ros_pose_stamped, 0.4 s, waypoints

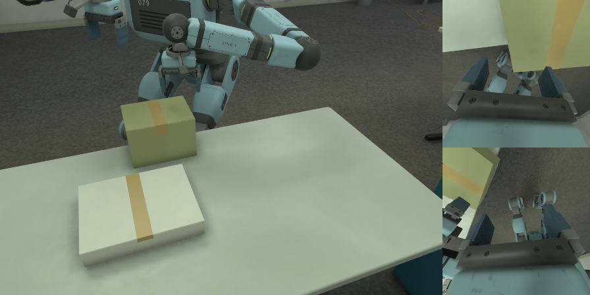R 535 96 325, 0 0 -100, 0 -100 0, 94. L 505 319 199, 0 0 -100, 46 -89 0, 94. Camera 1268 813 655, -72 -34 -61, -43 90 1
right_pose: {position: {x: 0.5348, y: 0.0957, z: 0.3251}, orientation: {x: 1.000, y: 0.000, z: 0.000, w: 0.000}}
right_gripper: {position: 0.0940}
left_pose: {position: {x: 0.5048, y: 0.3190, z: 0.1995}, orientation: {x: -0.971, y: -0.237, z: 0.002, w: 0.001}}
left_gripper: {position: 0.0940}

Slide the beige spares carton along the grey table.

right_pose: {position: {x: 0.5348, y: 0.0956, z: 0.3250}, orientation: {x: 1.000, y: 0.000, z: 0.000, w: 0.000}}
left_pose: {position: {x: 0.5620, y: 0.2668, z: 0.1745}, orientation: {x: -0.954, y: -0.299, z: -0.001, w: -0.001}}
